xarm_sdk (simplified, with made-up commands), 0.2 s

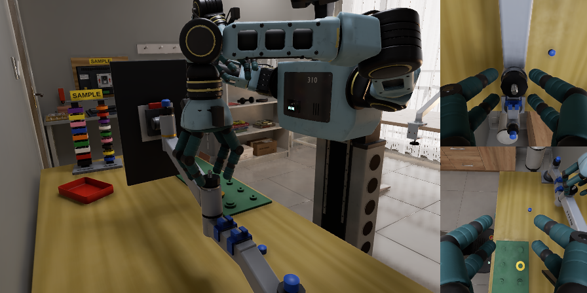R 379 35 1158, -3 65 -76, 100 4 0, 48, tips 19 -32 131, 19 32 131, -19 32 131, -19 -32 131. L 574 224 992, 0 0 -100, -100 -1 0, 35, tips 18 26 131, 19 -26 131, -19 -26 131, -19 26 131. Base. Camera 794 665 1180, -47 -84 -27, -87 49 -4
right.set_servo_cartesian([378.8, 34.7, 1158.5, -179.9, -40.9, 92.5])
right.set_gripper_position(366)
right.move_thumb(18.6, -32.4, 131.0)
right.move_index(18.6, 31.9, 130.6)
right.move_middle(-18.6, 31.7, 130.6)
right.move_ring(-18.6, -31.7, 130.6)
left.set_servo_cartesian([574.2, 224.3, 992.3, -179.9, 0.3, -89.6])
left.set_gripper_position(270)
left.move_thumb(18.2, 25.6, 130.8)
left.move_index(18.6, -26.0, 131.0)
left.move_middle(-18.6, -26.2, 131.1)
left.move_ring(-18.6, 26.2, 130.9)
base.move(0.0, 0.0, 0.0)

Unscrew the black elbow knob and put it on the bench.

right.set_servo_cartesian([378.7, 34.9, 1158.5, -179.9, -40.8, 92.5])
right.set_gripper_position(369)
right.move_thumb(18.6, -32.5, 130.3)
right.move_index(18.6, 32.3, 130.7)
right.move_middle(-18.6, 32.1, 130.7)
right.move_ring(-18.6, -32.1, 130.7)
left.set_servo_cartesian([574.6, 224.6, 983.6, -179.9, 0.2, -89.1])
left.set_gripper_position(273)
left.move_thumb(18.2, 24.9, 131.3)
left.move_index(18.6, -26.5, 131.0)
left.move_middle(-18.6, -26.4, 131.0)
left.move_ring(-18.6, 26.4, 130.9)
base.move(-0.3, 0.1, 0.0)
